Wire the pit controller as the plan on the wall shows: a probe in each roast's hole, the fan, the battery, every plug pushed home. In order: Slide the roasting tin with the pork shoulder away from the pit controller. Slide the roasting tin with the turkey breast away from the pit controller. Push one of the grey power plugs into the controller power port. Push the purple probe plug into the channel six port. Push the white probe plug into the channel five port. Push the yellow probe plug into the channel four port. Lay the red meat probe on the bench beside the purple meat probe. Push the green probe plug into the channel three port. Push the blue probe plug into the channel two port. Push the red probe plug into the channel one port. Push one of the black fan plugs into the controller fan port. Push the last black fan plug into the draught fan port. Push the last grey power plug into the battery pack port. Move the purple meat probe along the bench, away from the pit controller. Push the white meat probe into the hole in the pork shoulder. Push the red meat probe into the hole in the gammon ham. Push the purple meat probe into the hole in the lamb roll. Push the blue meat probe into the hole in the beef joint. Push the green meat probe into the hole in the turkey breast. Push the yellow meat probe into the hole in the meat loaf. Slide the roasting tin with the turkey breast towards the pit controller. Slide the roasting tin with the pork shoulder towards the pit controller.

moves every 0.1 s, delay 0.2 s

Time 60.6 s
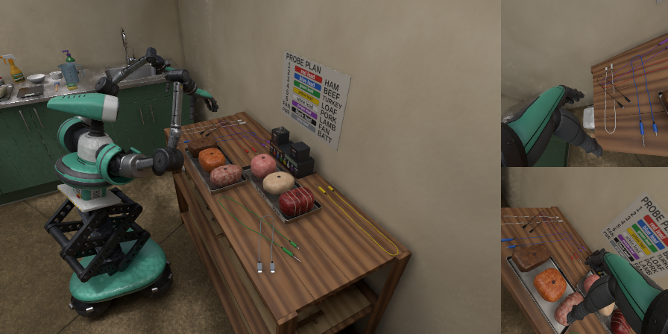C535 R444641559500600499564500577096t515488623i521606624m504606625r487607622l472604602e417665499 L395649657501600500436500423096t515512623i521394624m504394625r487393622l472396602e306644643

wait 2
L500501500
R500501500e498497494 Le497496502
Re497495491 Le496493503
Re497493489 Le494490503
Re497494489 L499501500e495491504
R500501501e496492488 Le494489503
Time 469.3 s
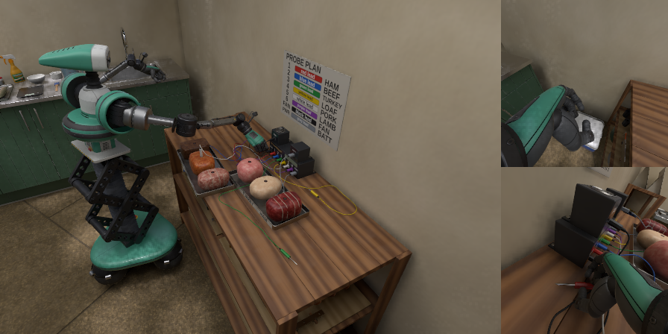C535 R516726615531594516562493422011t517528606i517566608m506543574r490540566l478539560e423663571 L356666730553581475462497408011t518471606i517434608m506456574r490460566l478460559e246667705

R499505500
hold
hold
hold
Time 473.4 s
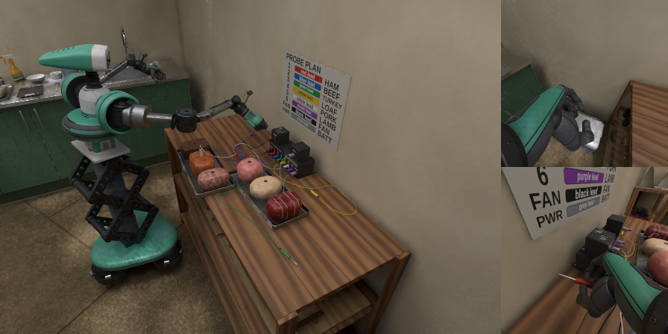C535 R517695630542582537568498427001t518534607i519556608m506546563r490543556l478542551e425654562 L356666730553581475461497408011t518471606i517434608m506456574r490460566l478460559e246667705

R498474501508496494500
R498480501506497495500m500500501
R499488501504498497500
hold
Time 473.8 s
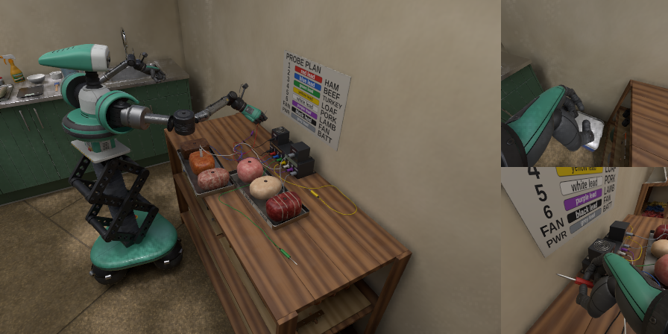C535 R516683631547573549572500431001t518534607i520556608m506545562r490544555l478542550e424652555 L356666730553581475461497408011t518471606i517434608m506456574r490460566l478460559e246667705

hold
hold
hold
R499494495495499500500
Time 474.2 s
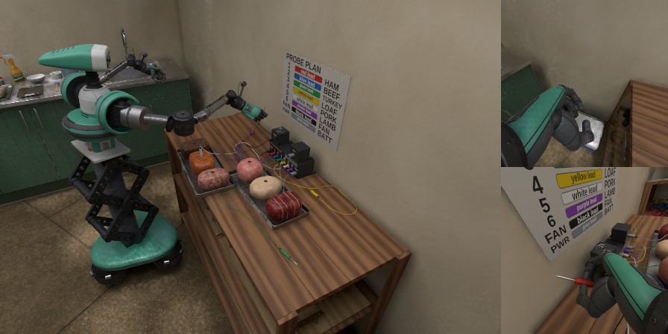C535 R516681631547571552573501432001t518534607i521556608m506546563r490544555l478542550e424652554 L356666730553581475461497408011t518471606i517434608m506456574r490460566l478460559e246667705

R498489490490498501500
R497483486485497501500
R497481484482496501500
R496480482481496501500
R496480482480496501500
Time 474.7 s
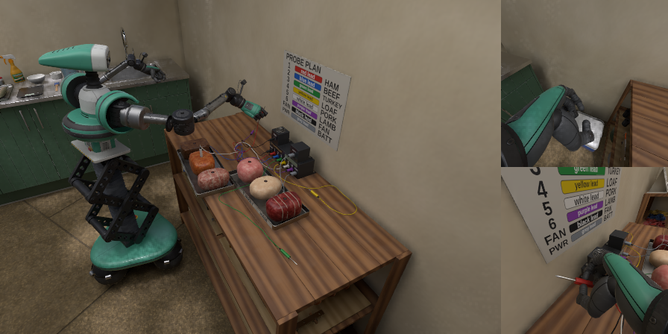C535 R515677627545579542575491435001t518534607i521556608m506546563r490544555l478542550e424650553 L356666730553581475461497408011t518471606i517434608m506456574r490460566l478460559e246667705

R496481481480496501500
R497482481480496501500e499489496
R496484480480497501500
R496485479480497501500
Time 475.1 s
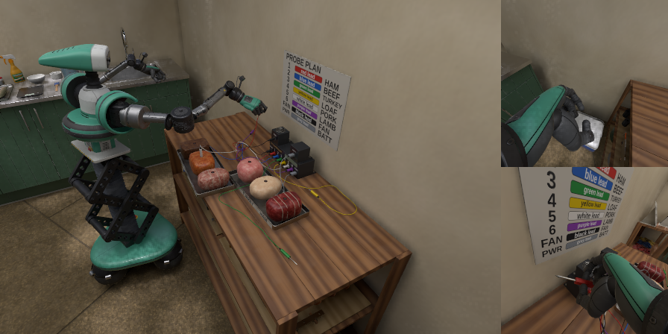C535 R513669618542588521579476444001t518534607i521556608m506546563r490544555l478542550e424646552 L356666730553581475461497408011t518471606i517434608m506456574r490460566l478460559e246667705

R496486479480496501500
R496486478481496501500
R495488478480496501500
R495489477480496501500
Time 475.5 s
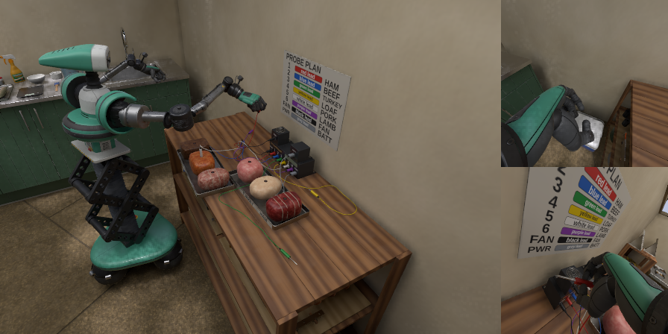C535 R512664609540591498582463457001t518534607i521556608m506546563r490544555l478542550e424643549 L356666730553581475461497408011t518471606i517434608m506456574r490460566l478460559e246668705

R495491477480496502500t502513493
R495491476481496502500t503514492i501487492
R495493476480496501500t503517490i501485490
R495494476480496501500t503519488i503483488
